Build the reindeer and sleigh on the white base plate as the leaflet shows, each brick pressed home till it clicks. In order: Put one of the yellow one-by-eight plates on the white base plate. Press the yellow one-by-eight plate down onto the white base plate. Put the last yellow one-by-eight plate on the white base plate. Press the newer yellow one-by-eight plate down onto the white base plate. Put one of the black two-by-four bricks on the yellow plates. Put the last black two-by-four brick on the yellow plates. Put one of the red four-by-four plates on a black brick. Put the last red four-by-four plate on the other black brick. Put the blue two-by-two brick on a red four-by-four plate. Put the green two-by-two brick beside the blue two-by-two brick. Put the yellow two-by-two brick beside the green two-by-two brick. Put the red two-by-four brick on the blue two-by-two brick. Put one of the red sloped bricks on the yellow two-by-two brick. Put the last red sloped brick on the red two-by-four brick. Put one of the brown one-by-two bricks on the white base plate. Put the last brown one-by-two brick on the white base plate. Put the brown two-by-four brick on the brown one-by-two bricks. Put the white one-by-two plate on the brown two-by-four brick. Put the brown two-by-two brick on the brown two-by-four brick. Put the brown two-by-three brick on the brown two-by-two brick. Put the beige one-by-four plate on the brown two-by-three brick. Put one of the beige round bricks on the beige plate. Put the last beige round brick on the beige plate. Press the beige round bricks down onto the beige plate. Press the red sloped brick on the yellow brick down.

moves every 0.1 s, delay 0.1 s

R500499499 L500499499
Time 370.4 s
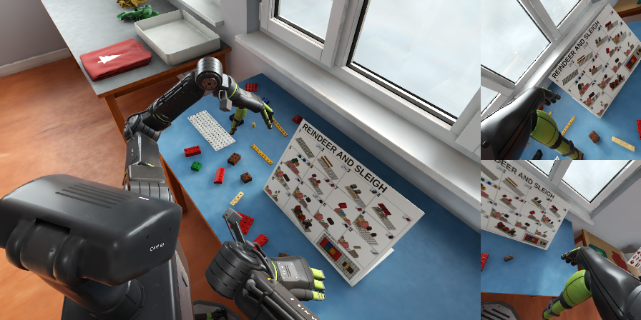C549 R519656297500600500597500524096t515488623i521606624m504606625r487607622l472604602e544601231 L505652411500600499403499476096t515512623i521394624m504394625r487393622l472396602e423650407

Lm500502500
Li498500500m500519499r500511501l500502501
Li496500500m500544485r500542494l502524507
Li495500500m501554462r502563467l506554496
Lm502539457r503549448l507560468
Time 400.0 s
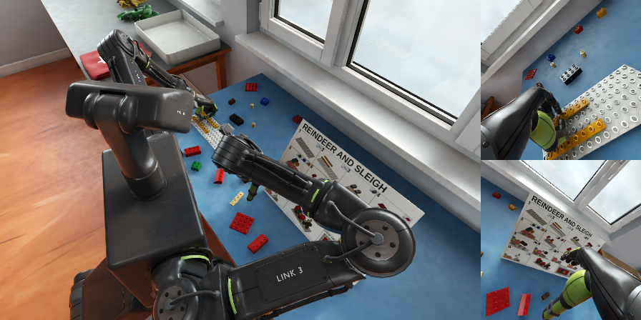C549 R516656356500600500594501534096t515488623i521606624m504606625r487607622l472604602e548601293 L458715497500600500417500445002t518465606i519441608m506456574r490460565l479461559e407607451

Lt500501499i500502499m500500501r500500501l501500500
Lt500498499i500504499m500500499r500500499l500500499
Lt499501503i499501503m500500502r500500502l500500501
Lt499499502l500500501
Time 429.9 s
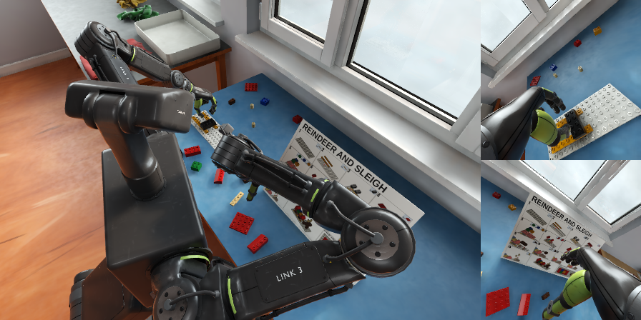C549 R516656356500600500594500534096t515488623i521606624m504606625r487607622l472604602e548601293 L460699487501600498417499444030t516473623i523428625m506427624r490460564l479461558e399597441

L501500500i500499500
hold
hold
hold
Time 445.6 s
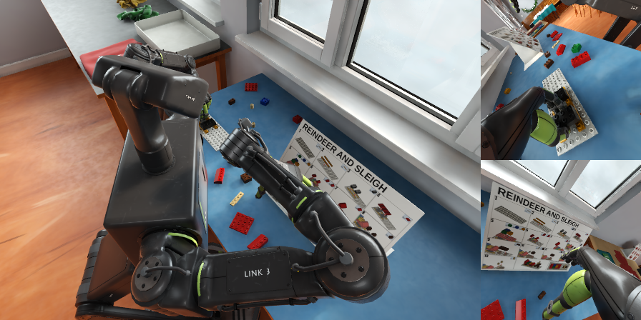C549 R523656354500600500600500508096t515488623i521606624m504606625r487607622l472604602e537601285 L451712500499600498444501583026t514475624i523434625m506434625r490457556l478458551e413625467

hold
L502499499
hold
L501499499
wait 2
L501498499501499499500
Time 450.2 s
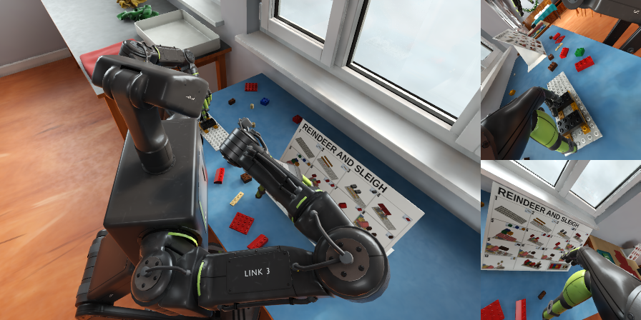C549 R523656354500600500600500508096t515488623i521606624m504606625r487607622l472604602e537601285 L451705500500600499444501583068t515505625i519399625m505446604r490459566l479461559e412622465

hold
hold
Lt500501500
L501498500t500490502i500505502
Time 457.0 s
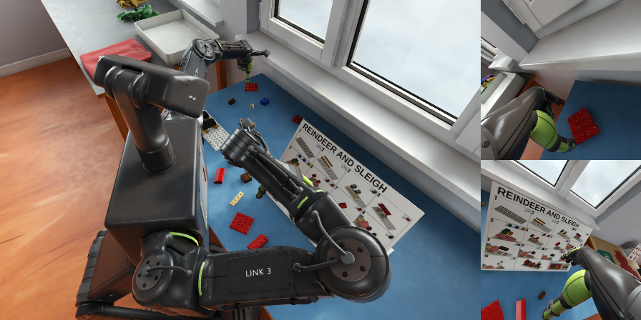C549 R523656354499600500600501508096t515488623i521606624m504606625r487607622l472604602e537601285 L504704564500600501494501400050t515498624i515409626m506456574r490460566l478461559e462630480

L490494502501500500500
L491497500
L494499498e488519499
L496500497e493521500
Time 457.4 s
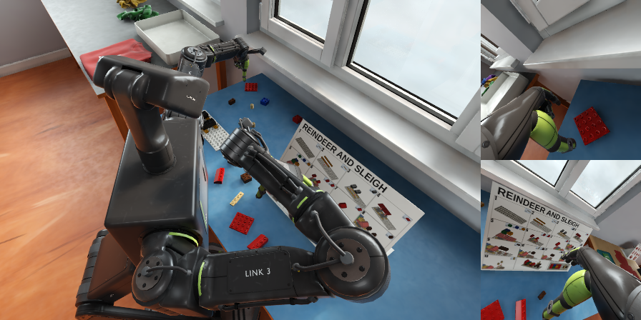C549 R523656354499600500600501508096t515488623i521606624m504606625r487607622l472604602e537601285 L500703566500600501494501400050t515498624i515409626m506456574r490460566l478461559e455636480

L500501496e497521499
L504502495e500521498
L506503494e503521498
L508502494e506521497
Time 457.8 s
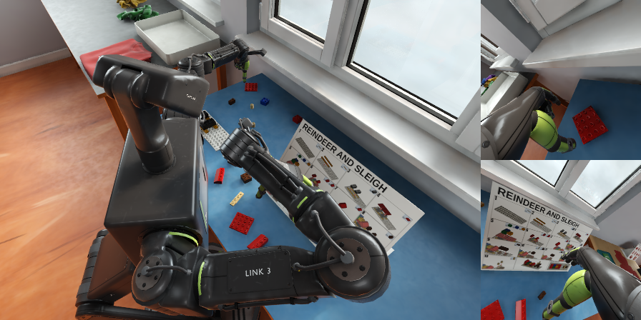C549 R523656354499600500600501508096t515488623i521606624m504606625r487607622l472604602e537601285 L501705565500600501494501400050t515498624i515409626m506456574r490460566l478461559e453645479

L510500494e509517498
L510500493499499500500e510516496
L510500494e511514496
L509499495e509511496
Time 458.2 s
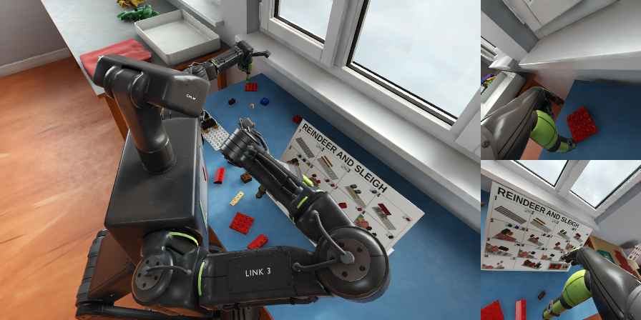C549 R523656354500600500600501508096t515488623i521606624m504606625r487607622l472604602e537601285 L506705562500600500495500400050t515498624i515409626m506456574r490460566l478461559e456652478

L507498496e507507497
L504498496e504504498
hold
hold
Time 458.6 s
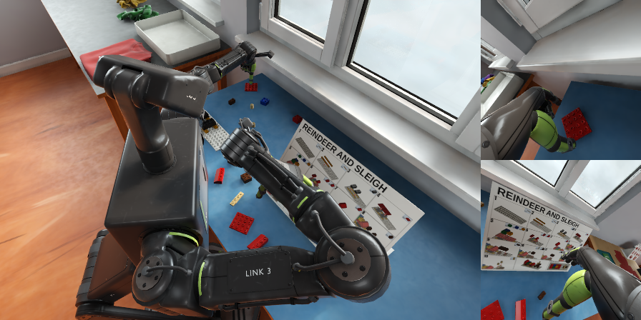C549 R523656354500600500600501508096t515488623i521606624m504606625r487607622l472604602e537601285 L509706561500600500495500400050t515498624i515409626m506456574r490460566l478461559e459656477

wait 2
L500498499
hold
L500499499
L499499499
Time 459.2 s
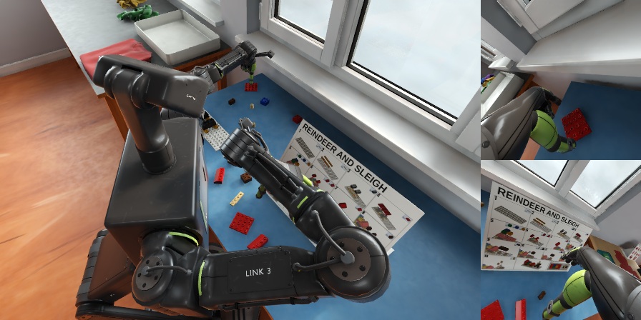C549 R523656354499600500600501508096t515488623i521606624m504606625r487607622l472604602e537601285 L509705561500600500495500400050t515498624i515409626m506456574r490460566l478461559e459656477

hold
hold
L499504498
L498511498
L498517497500501499500
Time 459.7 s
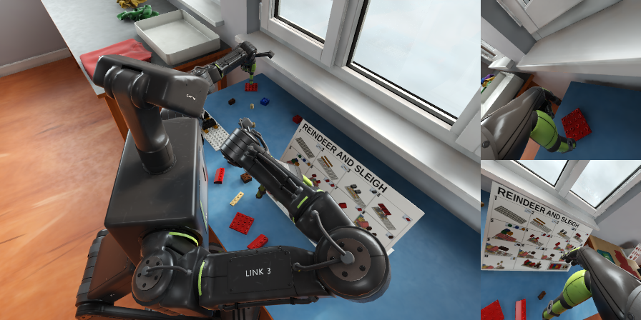C549 R523656354499600500600501508096t515488623i521606624m504606625r487607622l472604602e537601285 L509706561500600500495500400050t515498624i515409626m506456574r490460566l478461559e460656477

L499518497
L499517498
L499514498
L499510498
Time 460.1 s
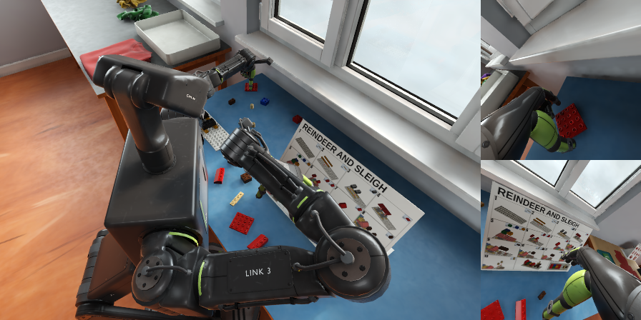C549 R523656354499600500600501508096t515488623i521606624m504606625r487607622l472604602e537601285 L509715561500600500494500400050t515498624i515409626m506456574r490460566l478461559e460660476

L499507499t500498499i500503497
L499505499t500494492i500504495
L499504498i500505492
L499504498t500494493i500504492
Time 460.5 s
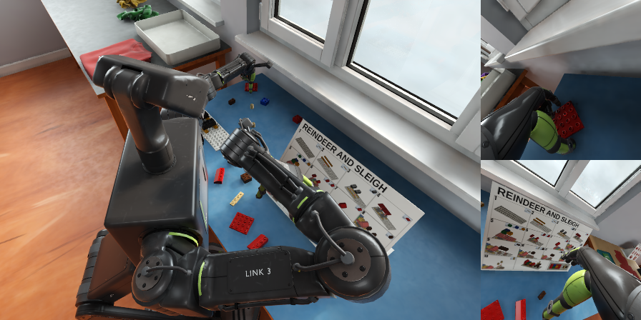C549 R523656354499600500600501508096t515488623i521606624m504606625r487607622l472604602e537601285 L509718561501600500494500400047t515497622i515412623m506456574r490460566l478461559e461661475

L499502499t500494491i500504493
L499501499t500493491i500505492
L500500499t500496499i500503501
Lt500497504i501504503m500500498r500500498l501499499
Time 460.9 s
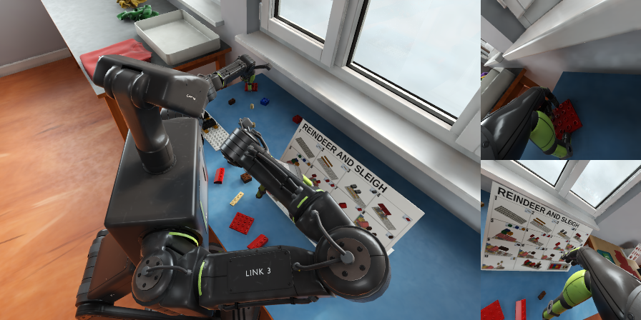C549 R523656354499600500600501508096t515488623i521606624m504606625r487607622l472604602e537601285 L509720561501600500494500400036t516488611i515418612m506456574r490460566l478461559e461662475

Lt500495503i501506502m500500497r500500497l501499498
L499499498t500494498i501506497m500500497r500500497
L499497498t500494496i501507496m500500497r500500497l500500498
L499493499t500493497m500500497l500500498
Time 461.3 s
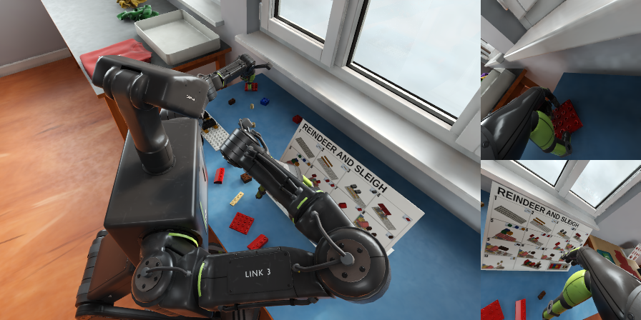C549 R523656354500600500600501508096t515488623i521606624m504606625r487607622l472604602e537601285 L509719561501600500494500400034t515487613i515418614m506456571r490460564l479460557e462662475

L500489498
L500487498t500491498i501510498m500500498r500499498l500499498
L499487498
L499486498t500490498i501511497m500500498r500499498l500499498
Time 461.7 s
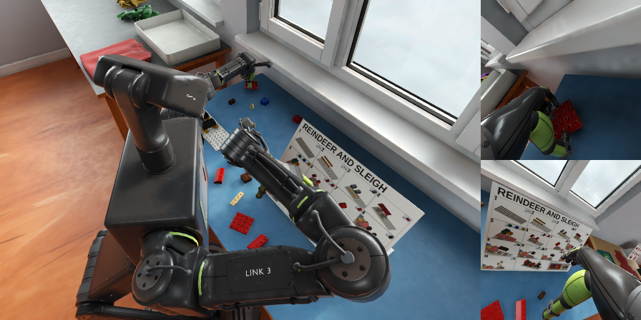C549 R523656354499600500600501508096t515488623i521606624m504606625r487607622l472604602e537601285 L509716561500600500494500400035t515487611i515418613m506456568r490460561l479460555e460660475

L499486498
L499490499t500488498i501513497m500500498r500499498
hold
Lt501486497i502514497m500499498r500499498l500500499
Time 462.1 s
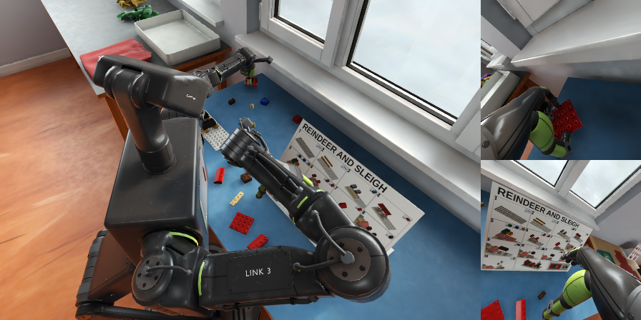C549 R523656354499600500600501508096t515488623i521606624m504606625r487607622l472604602e537601285 L509712561501600500494500400035t515487611i515419612m506456566r490458559l478459553e459658476

hold
Lt501485497i503515496m500499498r499499498l500499498
B493502500
B480505500
B467509499
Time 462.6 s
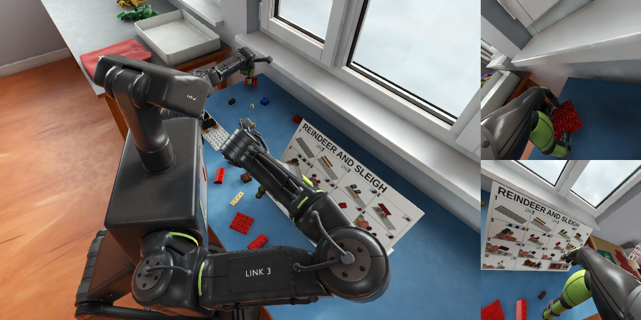C549 R522656354499600500600501508096t515488623i521606624m504606625r487607622l472604602e536601285 L508712561500600500494500400036t516487611i516419613m506455563r490457556l478458551e458658476

L494497499 B456512499
B447514500
B442516500
B442516499
